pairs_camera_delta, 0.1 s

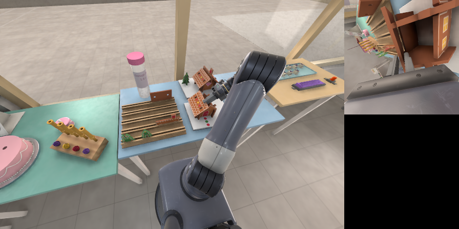R 211 -78 715, -73 53 44, 65 34 68, 18. Base. Head -14 53. Camera 668, 0 -60 -80

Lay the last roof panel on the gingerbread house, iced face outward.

position x=+9 y=-7 z=-6 | base forward=+0 left=+0 turn_left=+0.0
